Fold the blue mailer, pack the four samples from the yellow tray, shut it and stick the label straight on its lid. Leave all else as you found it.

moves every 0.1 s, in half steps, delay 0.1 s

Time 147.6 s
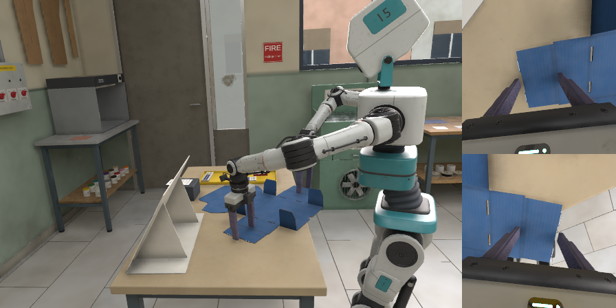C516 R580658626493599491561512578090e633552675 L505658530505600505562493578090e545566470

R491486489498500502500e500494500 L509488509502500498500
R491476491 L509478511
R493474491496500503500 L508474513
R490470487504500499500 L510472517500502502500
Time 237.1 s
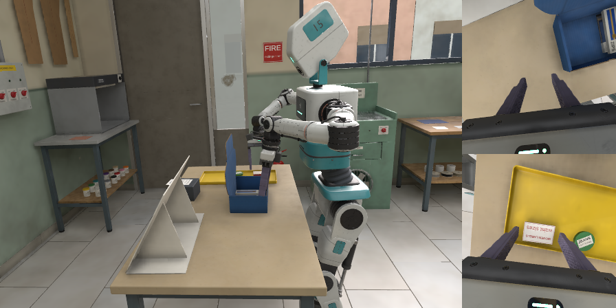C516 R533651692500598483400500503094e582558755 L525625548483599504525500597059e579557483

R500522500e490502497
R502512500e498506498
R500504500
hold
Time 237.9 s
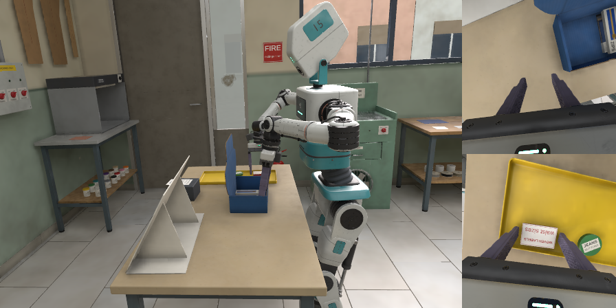C516 R533657692499598483400500503094e580559754 L525625548483599504525500597059e579557483

hold
R500500500500500500497
hold
R500500500500500500497
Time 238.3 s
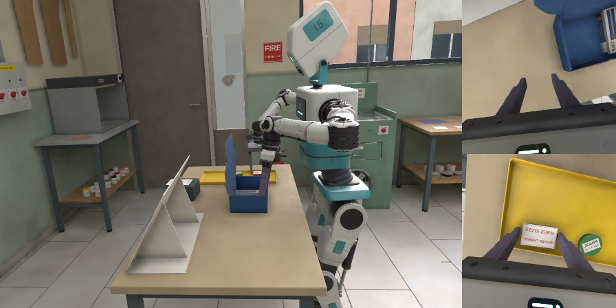C516 R533657692499598483400500503088e580559754 L525625548483599504525500597059e579557483

hold
R500500500500500500497
hold
R500500500500500500497
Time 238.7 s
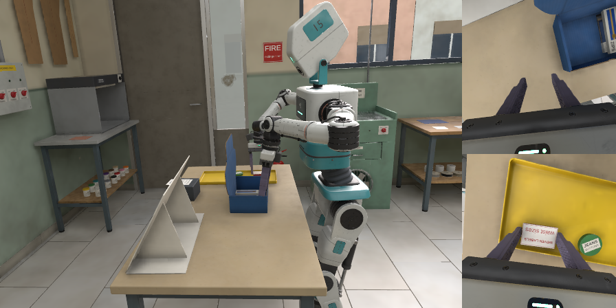C516 R533657692499598483400500503082e580559754 L525625548483599504525500597059e579557483

hold
R500500500500500500497
hold
R498500500500500500497
R498496500500500500497
R500478500500500500497
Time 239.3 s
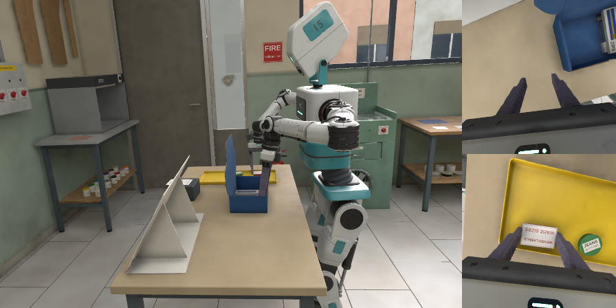C516 R533657692499598483400500503079e580559754 L525625548483599504525500597059e579557483

R500454502500500500497
R501422510500500500497
R502402516500500500497
R502408516500500498497
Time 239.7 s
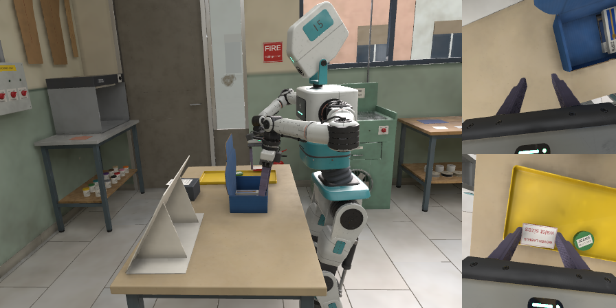C516 R533647693499598483400499503079e585558755 L525625548483599504525500597059e579557483

R500428514500500498497
R501460508500500498497
R502486502500500500497
R500498500500500500497
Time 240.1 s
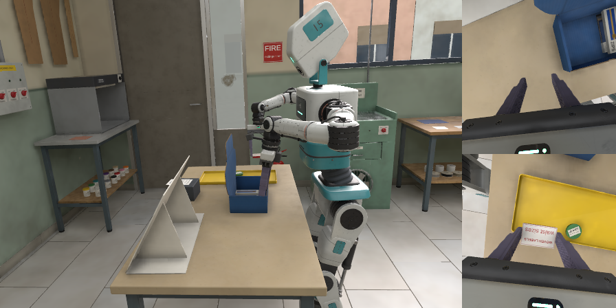C516 R533632696499598483400500504079e591557756 L525625548483599504525500597059e579557483

R498500500500500500497
R499502496500502500497
R494500469502514498497
R488498436504528499497
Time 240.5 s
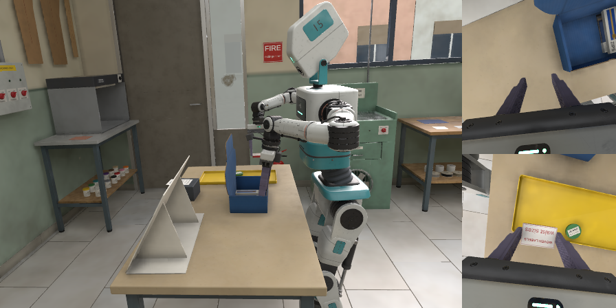C516 R533631696499598482400500504079e591557756 L525625548483599504525500597059e579557483

R481498405504542499497e393472473
R478498384504552497497e364464455
R477496376502558498500e355464432
R477496374502560500500e360470412
